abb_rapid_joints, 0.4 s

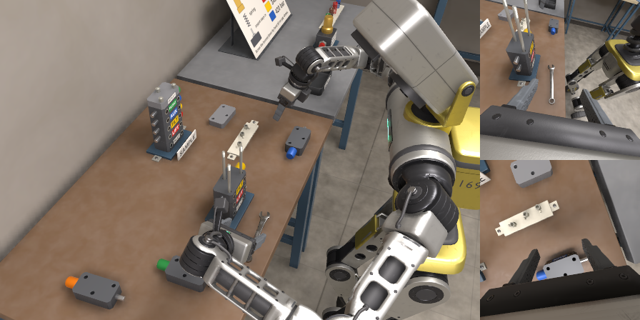R joints 26 65 -23 133 -120 102 69, 373 -312 957, 29 -11 -95, -38 -92 -1, 79. L joints 49 58 -43 92 -55 93 -79, 402 212 1004, -26 -78 -57, -95 32 0, 79. Torso joints 424. Base. Camera 289 853 1856, 14 -71 -69, -98 -19 0
T_ROB_R: MoveAbsJ [26.2,65.3,-22.8,132.5,-120.5,102.2,68.5], vmax, fine, tool0;
T_ROB_R: g_MoveTo 78.9;
T_ROB_L: MoveAbsJ [48.9,58.0,-42.8,91.5,-55.2,92.6,-79.0], vmax, fine, tool0;
T_ROB_L: g_MoveTo 78.9;
Set_torso [423.7];
Set_base [0.0,0.0,0.0];

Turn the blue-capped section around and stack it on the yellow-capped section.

T_ROB_R: MoveAbsJ [35.3,69.1,-32.8,129.5,-111.0,104.9,95.2], vmax, fine, tool0;
T_ROB_L: MoveAbsJ [48.8,58.0,-42.8,91.5,-55.3,92.6,-79.0], vmax, fine, tool0;
Set_base [0.1,0.0,0.0];
